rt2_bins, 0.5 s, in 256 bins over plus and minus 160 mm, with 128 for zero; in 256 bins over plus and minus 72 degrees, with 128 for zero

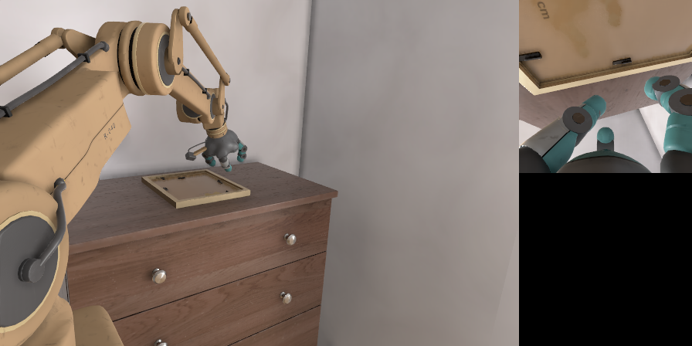R 628 621 82, 44 25 -86, 43 78 45, 54, tips 0 -11 120, 49 28 120, -40 23 120. Camera 72 -307 340, 57 78 -25, 81 -58 5

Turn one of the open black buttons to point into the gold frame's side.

0 128 128 128 128 128 128 139 128 128 128 135 131 130 128 128 128
